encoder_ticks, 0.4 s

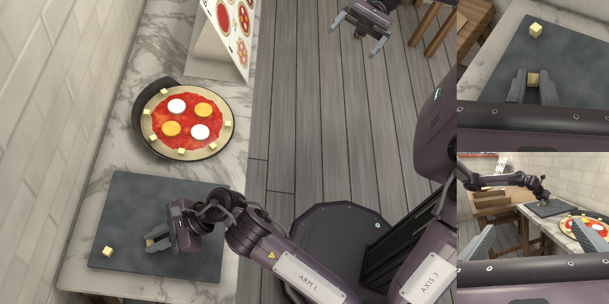R joints -51 55 47 132 -45 51 -138, 340 -195 214, 24 97 -7, 97 -23 10, 110. L joints 12 50 -15 100 -26 -64 -94, 601 431 33, 63 42 -65, 55 -83 0, 18. Torso joints 734. Base. Camera 410 675 905, 12 -52 -85, -93 -37 9
1472,2675,2578,3547,1535,2623,478,110,2186,2622,1877,3185,1756,1325,974,18,734,0,0,2048

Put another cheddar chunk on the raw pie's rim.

1472,2675,2578,3547,1535,2623,478,110,2185,2631,1864,3185,1774,1332,973,12,734,0,0,2048
